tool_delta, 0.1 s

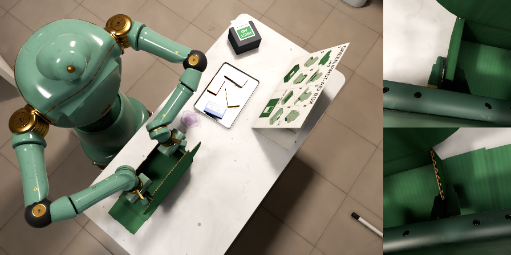R -194 1335 124, 27 94 -23, -63 0 -77, 2. L -52 1331 304, 42 87 -26, -62 7 -79, 15. Base. Camera 2093, -1 95 30, 100 1 0

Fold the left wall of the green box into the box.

R496501510500500499498 L494499513502501500499 B500500500
